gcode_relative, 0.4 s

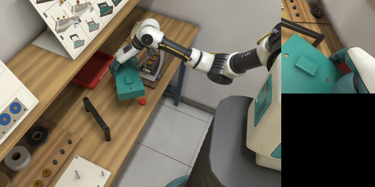R 517 -310 161, -2 3 -100, 87 50 0, 87, tips 16 -4 124, 23 100 125, 7 97 125, -10 43 55, -22 42 51. Base. Camera 246 435 1035, 16 -59 -79, -96 -28 1

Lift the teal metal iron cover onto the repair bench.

G91 G1 X12.0 Y60.3 Z-56.3 A0.3 B-0.1 C11.0 S72.1
